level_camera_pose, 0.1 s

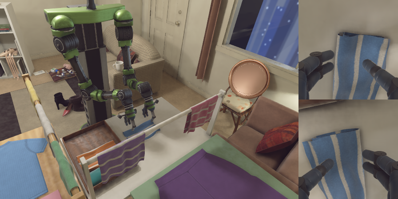R -87 931 941, 0 100 -1, -53 1 85, 48, tips 0 -33 146, 12 32 147, -12 32 147. L 41 932 1036, 0 100 -1, 61 -1 -79, 48, tips 0 33 146, 12 -32 147, -12 -32 147. Base. Camera 1004, 3 59 80, 100 -5 0
R478733485500600499447501585048t500500500i500500500m500500500 L510733509500600499561499421048t500500500i500500500m500500500 B500500500

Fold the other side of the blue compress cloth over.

R473733492500600500446500584049t500499500i500501500m500501500 L505733516500600500561500421049t500501500i500499500m500499500
